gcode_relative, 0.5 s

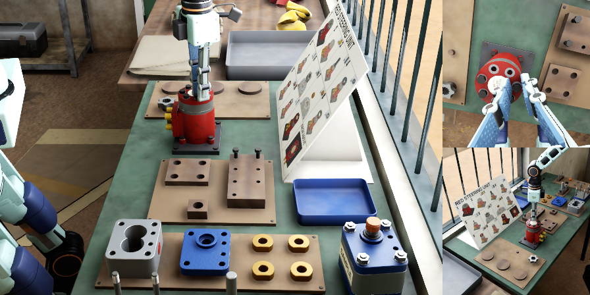R 491 21 969, 0 0 -100, 23 -97 0, 19. Base. Camera 314 -1095 1527, 16 83 -53, 98 -21 -2

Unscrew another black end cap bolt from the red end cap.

G91 G1 X-2.8 Y-5.9 Z-0.5 A0.1 B0.0 C-63.8 S18.9
